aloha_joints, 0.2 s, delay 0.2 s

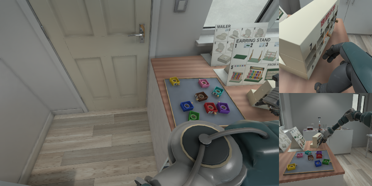R joints 75 138 -126 78 -134 34 -34, -164 -799 886, 23 -45 -87, -89 -45 0, 59, tips 15 10 124, 24 84 125, 7 84 125, -10 40 66, -21 39 60. Torso joints 702. Base. Head -50 48. Camera 99 -68 1422, 43 -51 -74, -77 -64 0
[1.307, 2.403, -2.198, 1.369, -2.342, 0.596, -0.587, 0.61, 0.015, 0.010, 0.124, 0.024, 0.084, 0.125, 0.007, 0.084, 0.125, -0.010, 0.040, 0.066, -0.021, 0.039, 0.060, 0.702, 0.000, 0.000, 0.000, -0.872, 0.833]

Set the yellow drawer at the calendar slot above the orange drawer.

[1.276, 2.415, -2.108, 1.646, -2.502, 0.755, -0.458, 0.61, 0.015, 0.010, 0.124, 0.024, 0.085, 0.125, 0.007, 0.084, 0.125, -0.010, 0.039, 0.066, -0.021, 0.040, 0.059, 0.702, 0.000, 0.000, 0.000, -0.872, 0.833]
